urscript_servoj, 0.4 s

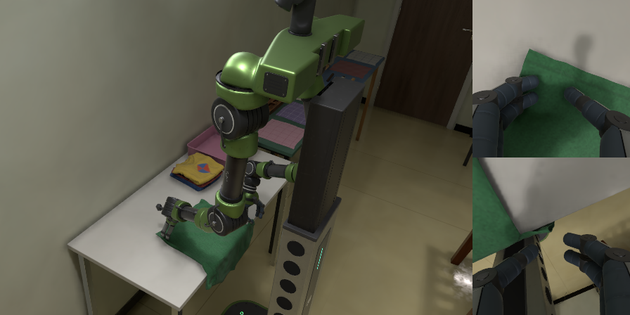R joints 13 -28 95 29 -79 89, 184 -219 34, -28 -14 -95, -24 -95 21, 30, tips 0 -24 145, 12 23 146, -12 23 146. L joints -18 -4 70 48 -42 82, 452 54 22, 28 0 -96, 17 -98 5, 30, tips 0 24 145, 12 -23 146, -12 -23 147. Torso joints 819. Base. Camera -393 1144 1328, 38 -74 -55, -86 -50 8
servoj([0.2211, -0.4964, 1.6538, 0.5070, -1.3743, 1.5520]) # right
rq_move(195) # right
set_thumb([0.000, -0.024, 0.145]) # right
set_index([0.012, 0.023, 0.146]) # right
set_middle([-0.012, 0.023, 0.146]) # right
servoj([-0.3140, -0.0611, 1.2222, 0.8450, -0.7396, 1.4341]) # left
rq_move(193) # left
set_thumb([0.000, 0.024, 0.145]) # left
set_index([0.012, -0.023, 0.146]) # left
set_middle([-0.012, -0.023, 0.147]) # left
set_torso([0.819])
set_base([0.000, 0.000, 0.0000])

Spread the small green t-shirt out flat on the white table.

servoj([0.1913, -0.5131, 1.7252, 0.5063, -1.4015, 1.6008]) # right
servoj([-0.3120, -0.0599, 1.2149, 0.8536, -0.7368, 1.4229]) # left
rq_move(191) # left
set_thumb([0.000, 0.025, 0.146]) # left
set_index([0.012, -0.024, 0.147]) # left
set_middle([-0.012, -0.026, 0.148]) # left
